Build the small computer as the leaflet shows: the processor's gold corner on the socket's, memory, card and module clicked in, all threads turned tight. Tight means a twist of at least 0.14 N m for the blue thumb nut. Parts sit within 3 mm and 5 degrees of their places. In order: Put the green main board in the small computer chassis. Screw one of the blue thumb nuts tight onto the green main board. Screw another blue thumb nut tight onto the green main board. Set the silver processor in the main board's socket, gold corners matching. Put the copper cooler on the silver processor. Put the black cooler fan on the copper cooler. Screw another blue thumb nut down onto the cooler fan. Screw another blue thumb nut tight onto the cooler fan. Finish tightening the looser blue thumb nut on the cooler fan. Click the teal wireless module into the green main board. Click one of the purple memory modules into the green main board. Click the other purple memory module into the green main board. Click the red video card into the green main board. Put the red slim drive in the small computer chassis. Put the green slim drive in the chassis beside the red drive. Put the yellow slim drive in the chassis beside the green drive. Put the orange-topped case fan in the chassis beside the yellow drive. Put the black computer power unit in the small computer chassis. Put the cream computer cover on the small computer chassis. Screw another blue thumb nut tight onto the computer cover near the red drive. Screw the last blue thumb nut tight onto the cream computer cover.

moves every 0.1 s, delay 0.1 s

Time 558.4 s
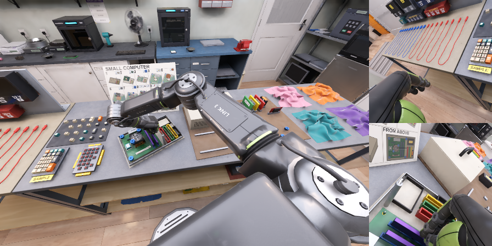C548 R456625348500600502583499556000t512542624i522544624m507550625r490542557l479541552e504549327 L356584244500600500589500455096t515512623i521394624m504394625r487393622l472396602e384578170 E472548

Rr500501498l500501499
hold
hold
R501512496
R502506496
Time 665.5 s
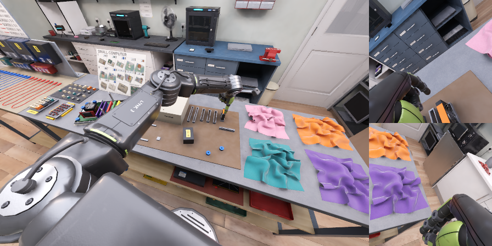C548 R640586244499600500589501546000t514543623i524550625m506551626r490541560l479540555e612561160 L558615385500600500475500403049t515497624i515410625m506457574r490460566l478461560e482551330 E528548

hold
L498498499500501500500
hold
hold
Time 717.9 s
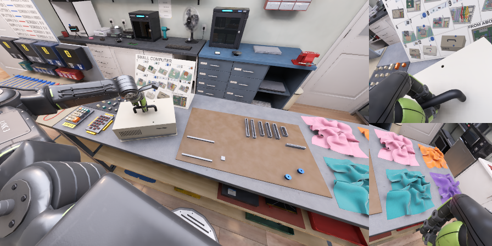C548 R640585244500600500589500546000t515542623i524550625m506551626r490541560l479540555e613561160 L445607370507600498531495405000t517452621i523447625m507454623r490457556l478458551e387547302 E528548

L500496499500497500500m499502499
Lm499503499
L500496498501498500500m499505497
L500496498501498500500
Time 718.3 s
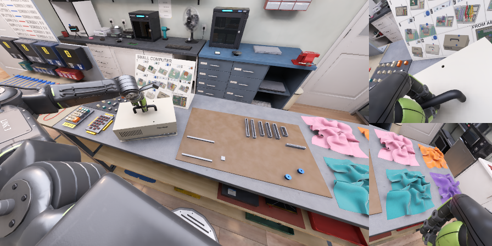C548 R640585244500600500589501546000t515542623i524550625m506551626r490541560l479540555e613561160 L445607370507600498535495406000t516451621i523447625m506454623r490457556l478458551e388547303 E528548

L500496499500499500500m500506497
Lm500507497
Lm500506497
Lm500505497
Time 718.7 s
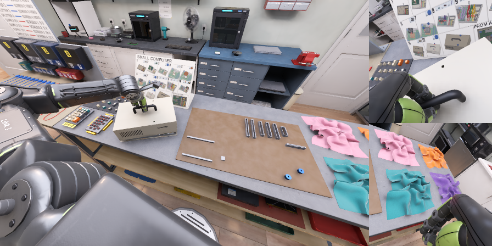C548 R640585244500600500589501546000t515542623i524550625m506551626r490541560l479540555e613561160 L445607370507600498536495407000t516451621i523447625m505454623r490457556l478458551e388547303 E528548

L500496498501501500500m500507496
L501497498501503500500m500505497
L501498499500503500500m500504498
L500500499500502500500t502478489
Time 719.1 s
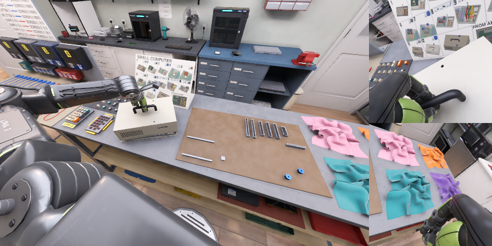C548 R640585244500600500589501546000t515542623i524550625m506551626r490541560l479540555e613561160 L445607370507600498534496406000t516452621i523447625m506454623r490457556l478458551e388547303 E528548

L500502498m499503498
L500502498
L499500499m499504498
L499499499m500506497
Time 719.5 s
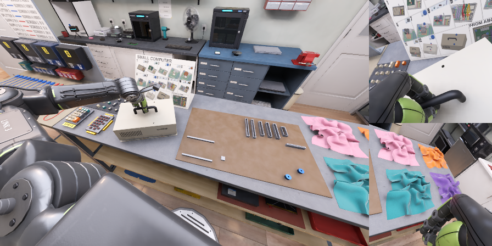C548 R640585244500600500589501546000t515542623i524550625m506551626r490541560l479540555e613561160 L445609370507600498532495406000t516451622i523447625m505454623r490457556l478458551e388547303 E528548

Lm500507496
hold
Lm499505497
Lm499505498
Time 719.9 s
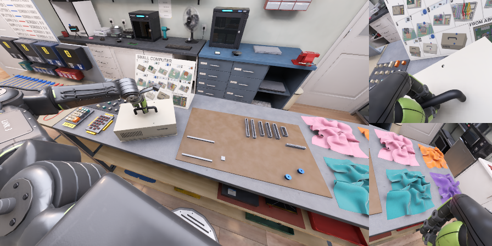C548 R640585244500600500589501546000t515542623i524550625m506551626r490541560l479540555e613561160 L445609370507600497533495406000t516451622i523447625m506454623r490457556l478458551e388547303 E528548

Lt502479488
Rt502503500 Lm500507496
L500497499
Rt502503499 L501501499499501500500
L501504500498501501500
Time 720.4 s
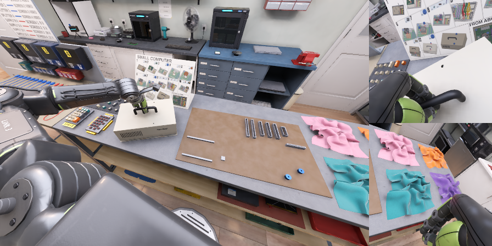C548 R640585244500600500589501546000t515543624i524550625m506551626r490541560l479540555e613561160 L445609370507600497532495405000t515451621i523447625m505454623r490457556l478458551e388547303 E528548

L501502500
L501498499500500500500
hold
hold
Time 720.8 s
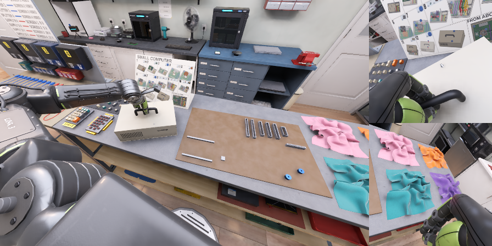C548 R640585244500600500589501546000t515543623i524550625m506551626r490541560l479540555e613561160 L446611370507600495532493405000t515451621i523447625m505454623r490457556l478458551e389547304 E528548

L500499499t502485492i497515493m500505497
L500499499t500495498i499505498m500501499
Lt500501500i500498500m500499500
Lt500503500i500497500m500496500
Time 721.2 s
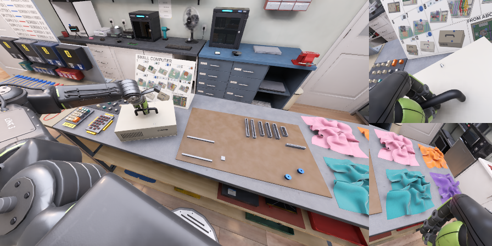C548 R640585244500600500589500546000t515543623i524550625m506551626r490541560l479540555e613561160 L446612370507600496532494405000t516451621i524445626m505453623r490457556l478458551e389547305 E528548

Lt499506501i500496500m500493501
Lt499521503i500484500m500477502r500500503l500500503
Lt499524504i500486500m501469502r500502506l501502505
Lt499522502i499487499m501480501r500504505l500501503
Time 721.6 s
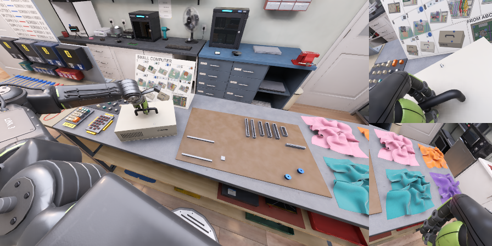C548 R640585244500600500589501546000t515543623i524550625m506551626r490541560l479540555e613561160 L446611370507600496532494405021t515468624i524432626m505433624r490458559l478459554e388547305 E528548

Li499494500m501493501r500502505l501502504
Lt500506500r500499503
Lt500503500r500499503l501501503
Lr500500502l500500502
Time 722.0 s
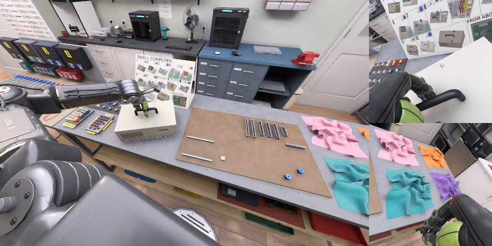C548 R640585244500600500589501546000t515543623i524550625m506551626r490541560l479540555e613561160 L446611370507600496532494405039t515480624i523426626m506426625r490459564l479461558e388547305 E528548

hold
Lr500501501l500500501
L500496499
L500486499
L500475499
L499469499
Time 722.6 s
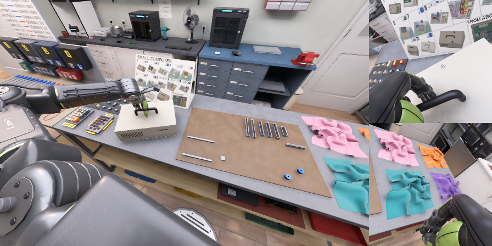C548 R640585244500600500589501546000t515543623i524550625m506551626r490541560l479540555e613561160 L446607370507600496532494405040t515480624i523426626m506426625r490460566l479461560e388547304 E528548

L496468495500501500500
L487472484501506502500
L479475473503510503500
L476475470503510503500
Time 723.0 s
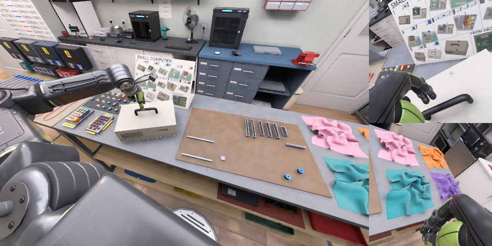C548 R640586244499600500589501546000t515543623i524550625m506551626r490541560l479540555e613561160 L442595365505600497526496404040t515480624i523426626m506426625r490460566l479461560e382551295 E528548

L478476472502509503500
L484481478502507503500
L489487486501505502500e496513485
L495494494
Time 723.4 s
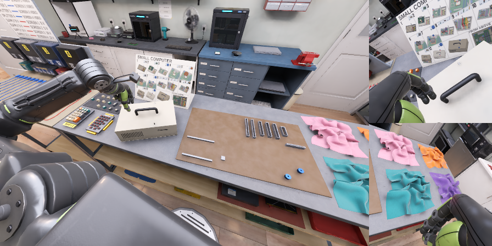C548 R640585244500600500589500546000t515543623i524550625m506551626r490541560l479540555e613561161 L433585355500600501514501401040t515480624i523426626m506426625r490460566l479461560e378558284 E528548

hold
L500500501
hold
L500499500
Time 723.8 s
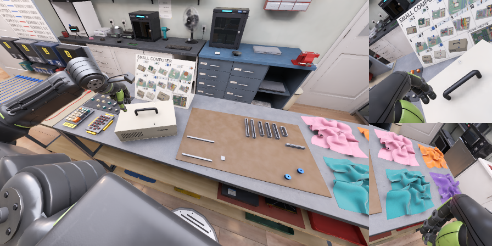C548 R640586244500600500589500546000t515543623i524550625m506551626r490541560l479540555e613561161 L432585354500600500513500401040t515480624i523426626m506426625r490460566l479461560e378559283 E528548

hold
hold
L500500501
hold
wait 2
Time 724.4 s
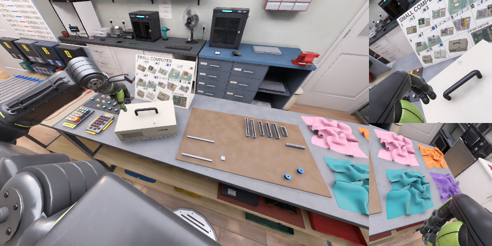C548 R640585244500600500589500546000t515543623i524550625m506551626r490541560l479540555e613561161 L432585354500600500513500401040t515480624i523426626m506426625r490460566l479461560e378559284 E528548

E491500
E467500
E435500
E402500
E378500
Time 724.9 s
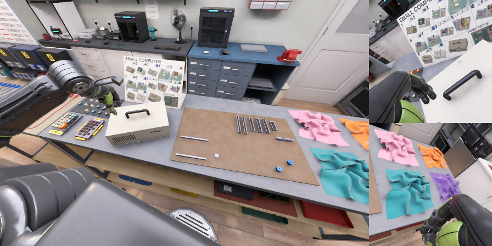C548 R635585268500600500580500560000t515543623i524550625m506551626r490541560l479540555e623561181 L412585341500600500530500405040t515480624i523426626m506426625r490460566l479461560e370559262 E518548

E366500
E369500
E386500
E414500
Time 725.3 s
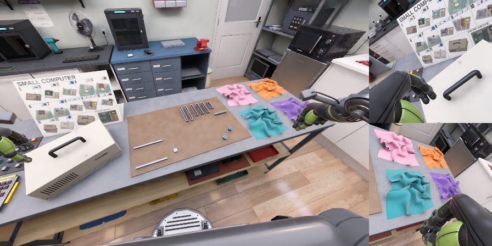C548 R592585336500600500535500594000t515543623i524550625m506551626r490541560l479540555e628561256 L364585276500600500576500436040t515480624i523426626m506426625r490460566l479461560e372559187 E486548

E450500
hold
hold
hold
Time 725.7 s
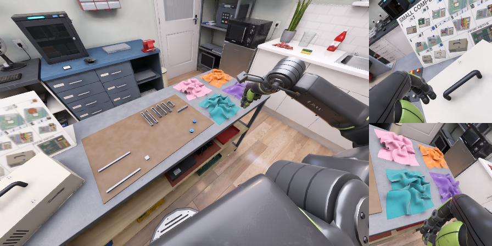C548 R564585354500600500512500599000t515543623i524550625m506551626r490541560l479540555e618561285 L357585244500600500589500455040t515480624i523426626m506426625r490460566l479461560e384559160 E472548

hold
hold
hold
R488508501500498500500t501502500
R475517502500495500500t501495501i501505501m501504500r500500502l500500501
